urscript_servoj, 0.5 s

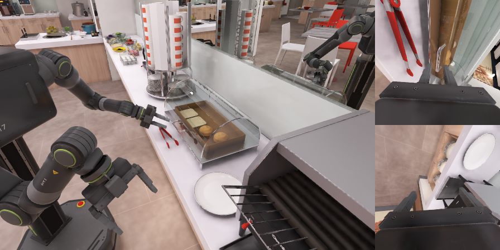R joints 50 -2 92 4 -110 36, 660 -110 1001, 48 11 -87, 29 92 27, 110. L joints -17 36 123 -9 -51 -30, 459 449 861, 83 34 -44, 33 32 89, 30. Torso joints 691. Camera 895 -358 1454, -30 78 -55, 93 36 -1
servoj([0.8643, -0.0299, 1.6089, 0.0642, -1.9222, 0.6298]) # right
rq_move(0) # right
servoj([-0.2885, 0.6325, 2.1418, -0.1487, -0.8980, -0.5293]) # left
rq_move(185) # left
set_torso([0.691])

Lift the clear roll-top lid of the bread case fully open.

servoj([0.8631, -0.0301, 1.6113, 0.0642, -1.9226, 0.6297]) # right
servoj([-0.1736, 0.5929, 1.9797, -0.1310, -0.8424, -0.5817]) # left
rq_move(192) # left
